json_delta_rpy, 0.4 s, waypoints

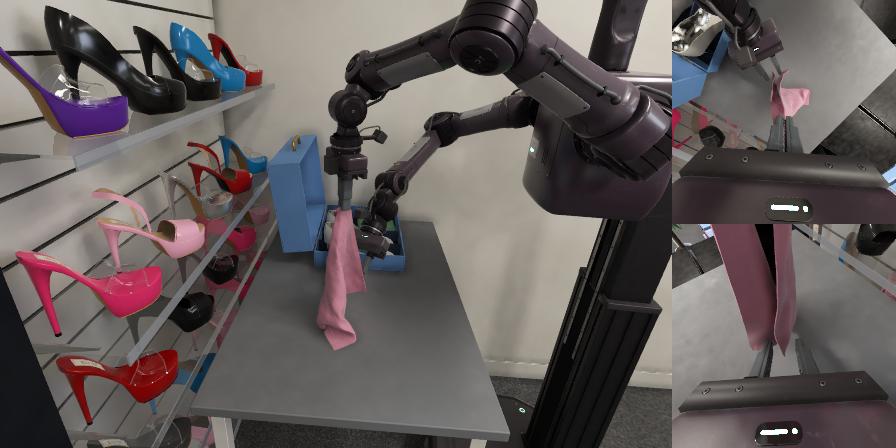R 534 34 85, 30 64 -71, 90 -43 0, 32. L 551 96 310, 0 0 -100, -58 81 0, 2. Base. Camera 436 890 629, 15 -90 -42, -98 -17 2

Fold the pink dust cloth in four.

{"right": {"position": {"x": 1.2, "y": 3.1, "z": -0.6}, "rotation": {"roll": 0.0, "pitch": -0.1, "yaw": 0.1}}, "left": {"position": {"x": 0.1, "y": -0.6, "z": 0.1}, "grip": 0.00}, "base": {"forward": 0.0, "left": 0.4, "turn_left": 0.0}}
